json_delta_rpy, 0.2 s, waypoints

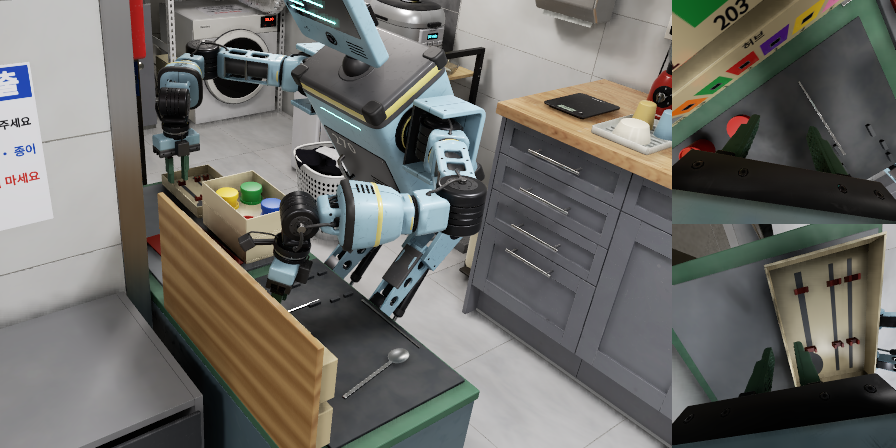R 505 -257 83, 0 0 -100, -100 0 0, 28. L 588 371 97, 11 -12 -99, -73 -68 0, 66. Base. Camera 1186 1276 903, -54 -68 -49, -80 59 8

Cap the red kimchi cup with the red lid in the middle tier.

{"right": {"position": {"x": 0.2, "y": -0.2, "z": 0.0}}, "left": {"position": {"x": 15.0, "y": 53.3, "z": -15.0}, "rotation": {"roll": -1.2, "pitch": -1.2, "yaw": 20.8}}, "base": {"forward": 0.2, "left": 0.0, "turn_left": 0.0}}
